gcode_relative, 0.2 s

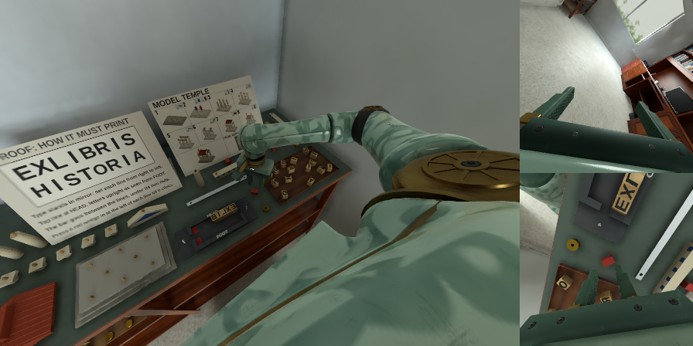R 419 -261 866, -1 0 -100, 86 51 -1, 32. L -32 376 626, -91 34 -25, 11 75 65, 110. Base. Head -38 51. Camera 121 -47 1382, 49 -39 -78, -62 -79 0

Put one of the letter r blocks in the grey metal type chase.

T1 G91 G1 X-1.0 Y-21.3 Z-0.7 A-0.6 B-0.1 C-18.2 S31.8
